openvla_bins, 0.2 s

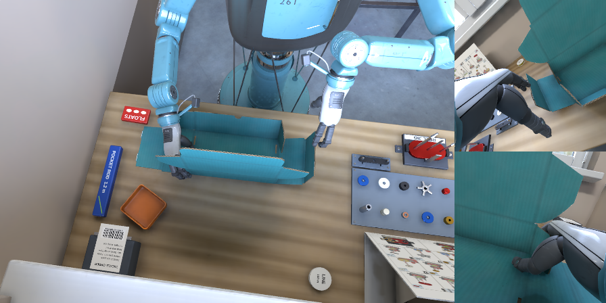R -109 43 994, 45 66 60, -27 74 -61, 44, tips 29 21 123, 20 80 125, 4 79 125. L 241 -75 909, -10 30 95, -1 -95 30, 96, tips 16 9 124, 21 -103 125, 4 -103 126. Base. Camera 969, 0 -33 -94

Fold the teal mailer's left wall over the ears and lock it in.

128 128 128 128 128 128 136 128 128 128 128 128 128 128 128 128 141 133 158 122 107 126 255 128 128 128 128 128 128 128 128 128 128 128 128
